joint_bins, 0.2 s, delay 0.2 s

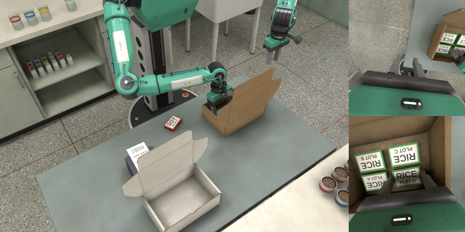R joints 55 22 -73 95 45 -88 65, 602 -45 23, 26 1 -97, 2 -100 -1, 74. L joints 86 48 -89 103 87 -89 55, 588 240 184, 1 0 -100, -1 -100 0, 35. Torso joints 677. Base. Camera 1301 -702 1048, -58 34 -74, 54 84 -5

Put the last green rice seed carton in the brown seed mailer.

128 128 128 128 128 128 128 196 128 128 128 128 128 128 128 81 128 128 128 128
